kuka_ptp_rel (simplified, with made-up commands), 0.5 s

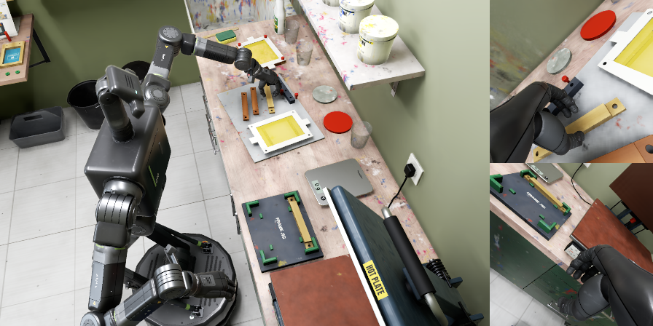R joints -11 52 38 135 76 -95 -2, 298 -360 143, 0 0 -100, 91 42 0, 39, tips 15 20 124, 21 74 125, 4 74 125, -12 74 122, -27 76 109. L joints 57 96 -75 94 80 -35 18, 394 589 51, 1 0 -100, -98 -22 -1, 30, tips 15 -24 125, 24 -69 125, 7 -69 125, -10 -41 66, -21 -39 59. Torso joints 361. Base. Camera 492 -830 1383, -10 61 -79, 99 10 -5

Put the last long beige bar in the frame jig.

R: GRIP(39.0)
L: PTP_REL {A1 -0.45, A2 -0.56, A3 -0.36, A4 -0.13, A5 -0.50, A6 0.57, A7 0.45}
L: GRIP(30.1)
